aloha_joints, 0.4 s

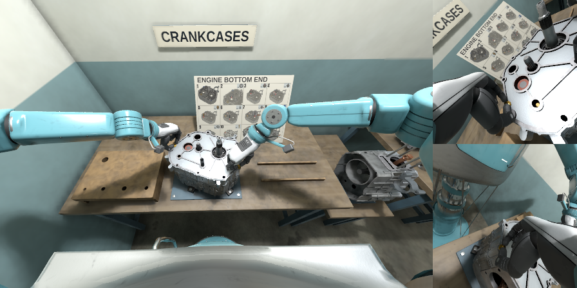R joints 92 38 -110 103 117 -47 -64, 379 -85 183, 1 -1 -100, -37 93 -1, 1, tips 18 34 106, 19 56 108, 6 43 68. L joints 93 48 -112 112 47 -43 57, 484 162 183, 0 0 -100, -88 48 0, 1, tips 18 -34 107, 19 -55 109, 7 -44 66. Torso joints 365. Base. Camera 123 -2 653, 61 -1 -79, -2 -100 0
[1.615, 0.844, -1.954, 1.955, 0.815, -0.750, 0.986, 0.01, 0.018, -0.034, 0.107, 0.019, -0.055, 0.109, 0.007, -0.044, 0.066, 1.607, 0.655, -1.928, 1.796, 2.051, -0.815, -1.118, 0.01, 0.018, 0.034, 0.106, 0.019, 0.056, 0.108, 0.006, 0.043, 0.068, 0.365, 0.000, 0.000, 0.000]

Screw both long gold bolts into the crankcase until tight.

[1.796, 0.791, -2.194, 1.801, 1.491, -0.395, 0.092, 0.00, 0.019, -0.044, 0.102, 0.021, -0.045, 0.103, 0.007, -0.045, 0.064, 1.793, 0.688, -2.192, 1.991, 1.730, -0.424, -0.426, 0.00, 0.018, 0.037, 0.105, 0.020, 0.052, 0.106, 0.006, 0.043, 0.068, 0.364, 0.000, 0.000, 0.000]
